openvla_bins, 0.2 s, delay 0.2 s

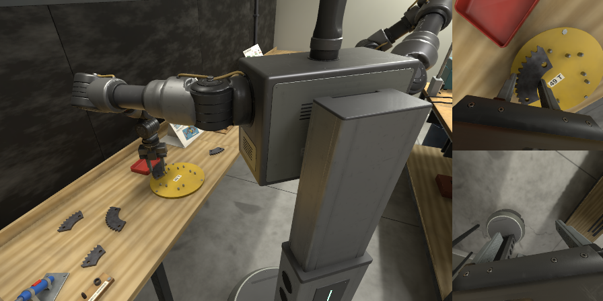R 547 -143 1085, 3 84 54, 97 -16 20, 110. L -306 81 1077, 3 83 55, 99 -9 8, 45. Base. Camera 712, -3 -84 -54

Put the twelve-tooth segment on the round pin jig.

128 128 128 128 128 128 255 128 129 129 128 128 128 81 128 128 128
